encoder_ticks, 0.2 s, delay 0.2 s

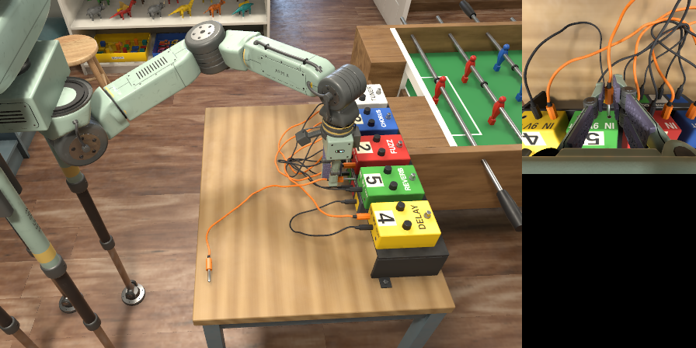R joints -33 106 85 82 -104 -95 -48, 797 -95 122, 5 0 -100, 4 100 0, 12. Torso joints 612. Base. Camera 583 -745 843, 5 68 -73, 100 -8 0
1669,3256,3013,2985,870,963,1498,12,612,0,0,2048

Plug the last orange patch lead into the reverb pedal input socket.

1665,3250,3015,2989,876,969,1495,0,612,0,0,2048
